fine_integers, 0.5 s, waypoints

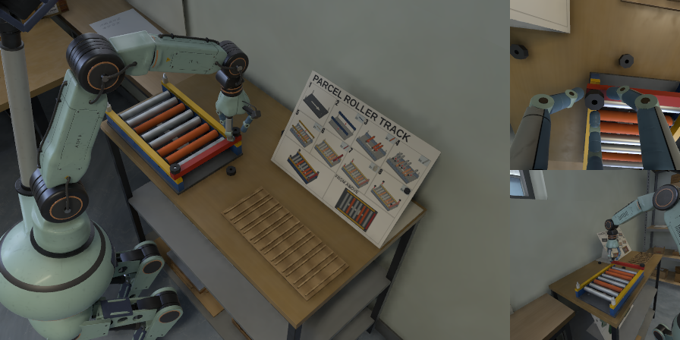R 476 49 99, 1 0 -100, -99 14 -1, 40, tips 0 -28 147, 25 14 147, -24 14 147. Base. Camera 83 -930 1108, 28 60 -75, 90 -43 0
47589,4875,9902,-20584,23664,-116,3994,0,-2758,14696,2475,1388,14655,-2438,1368,14681,0,0,0

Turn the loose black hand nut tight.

47654,4888,9888,-20459,23780,-79,2372,0,-1758,14696,1674,938,14655,-1539,867,14681,3,-3,0
